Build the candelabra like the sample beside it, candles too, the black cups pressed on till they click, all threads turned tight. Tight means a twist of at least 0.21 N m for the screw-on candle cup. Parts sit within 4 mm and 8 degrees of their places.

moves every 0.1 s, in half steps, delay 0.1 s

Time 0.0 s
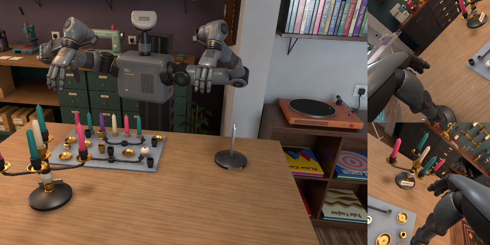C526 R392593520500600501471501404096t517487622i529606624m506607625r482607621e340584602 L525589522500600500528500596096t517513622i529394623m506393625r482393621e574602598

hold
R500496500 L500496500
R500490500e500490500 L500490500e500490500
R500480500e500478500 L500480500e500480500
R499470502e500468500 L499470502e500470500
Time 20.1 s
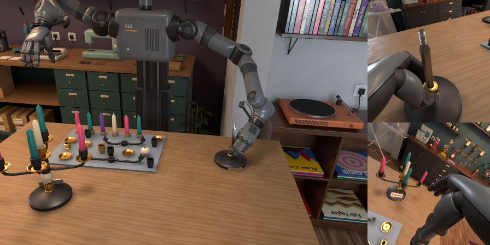C526 R368573526512598484483486402096t517487622i529606623m506607625r482607621e333520642 L561657513451587508518501598022t518475624i525436625m506437624r486457557e575579611

L500504500t501492499i500504499m500501500
Lt500499500i500500501m500500501
L500502500t500501500i500499500m500499500
L500498500t500501500i500498500m500498500
L498478499502502501500t500502499i500498499m500497499
L498454499500504500500t500502500i500497500m500497500e513468500
L497430501499510497500t500508500i501490500m500491501r500501504
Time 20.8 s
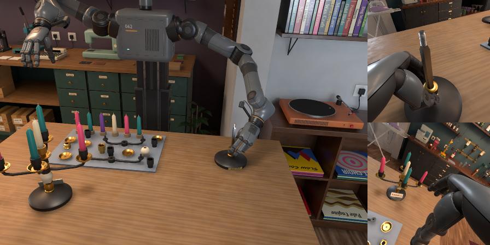C526 R368574526512598484483486402096t517487622i529606623m506607625r482607621e333520642 L561656513451587509518500598027t518478624i525434625m506435624r486457557e576578611

L495416502499516497500t500512500i501486500m500486501r500501505
L487404500501522498500t499508500r500501505
L478396496501526498500m500493500r500501505
L466394494499530497500r500501504e506450483
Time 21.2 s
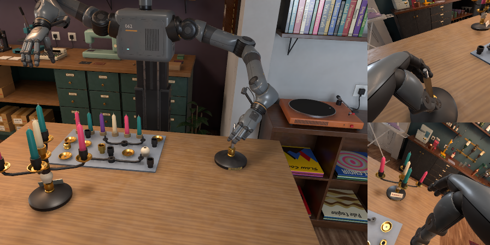C526 R368574526512598484483486402096t517487622i529606623m506607625r482607621e333520642 L560638513454588513529501596050t517488624i527421625m506421625r487458561e579568612

L453400494499530497500r500501504e502460482
L432418495499532496500t500499500e497480478
R500500500 L411440494498534495500e492498468
L399470492497534497500e487512457
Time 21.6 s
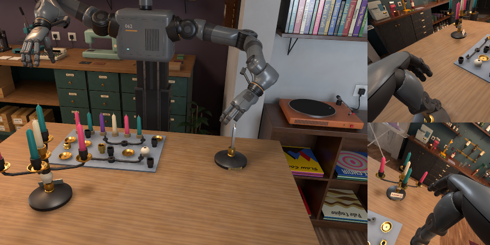C526 R368573526511598484483486402096t517487622i529606623m506607625r482607621e333520642 L550617512460589522549500587052t517488624i527419625m506419625r487459566e579560608

L393496490499534497500
L391518489499534497500
L393530490496534499500
L394540492496534499500
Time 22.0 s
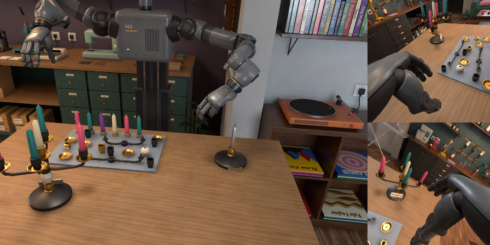C526 R368574526511598484483486402096t517487622i529606623m506607625r482607621e333520642 L527615510470590530570500571052t517487624i527419625m506419625r487460567e575565598

L399548492494534498500
L401554493494532498500
L403556491496532499500
L405560494496532499500
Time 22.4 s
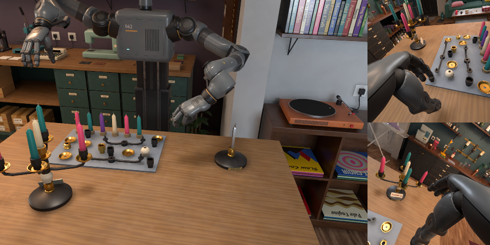C526 R368574526511598484483486402096t517487622i529606623m506607625r482607621e333520642 L506626508479592534586500551052t517487624i527419625m506419625r487460567e565576585

L407562493494530498500
L411564494494528498500e432526453
L413564495496528499500
L423560496496524499500
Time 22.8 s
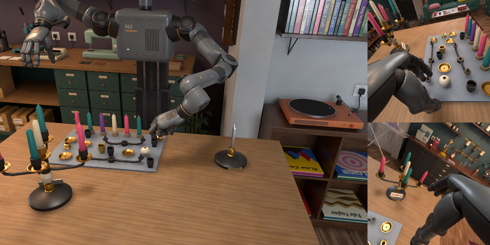C526 R368574526511598484483486402096t517487622i529606623m506607625r482607621e333520642 L486639506489593536595500530052t517487624i527419625m506419625r487460567e551584574

L435554498496518501500
L454544499496512501500
L470534500498508499500
L485516499
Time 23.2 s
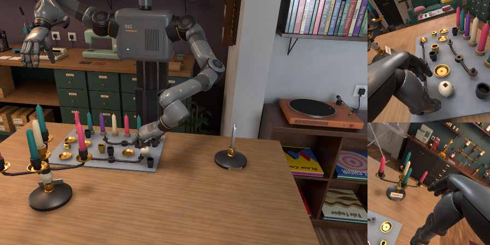C526 R368574526512598484483486402096t517487622i529606623m506607625r482607621e333520642 L472651506495593535599500515052t517487624i527419625m506419625r487460567e536588567

hold
hold
hold
L498500516
